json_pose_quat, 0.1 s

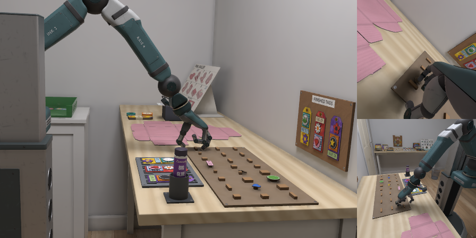R 110 -580 8, -1 9 -100, 6 -99 -9, 37, tips 16 12 112, 15 84 113, 7 43 74. Base. Camera -1213 -300 343, 97 -17 -17, -16 -99 4
{"arm": {"position": [0.110, -0.580, 0.008], "rotation": [0.046, -0.998, -0.031, 0.002], "gripper": 0.037, "thumb": [0.016, 0.012, 0.112], "index": [0.015, 0.084, 0.113], "middle": [0.007, 0.043, 0.074]}, "base": [0.000, 0.000, 0.000]}

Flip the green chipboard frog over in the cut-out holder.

{"arm": {"position": [0.117, -0.574, 0.006], "rotation": [0.050, -0.998, -0.038, 0.003], "thumb": [0.015, 0.011, 0.112], "index": [0.015, 0.085, 0.114]}, "base": [0.000, 0.000, 0.001]}
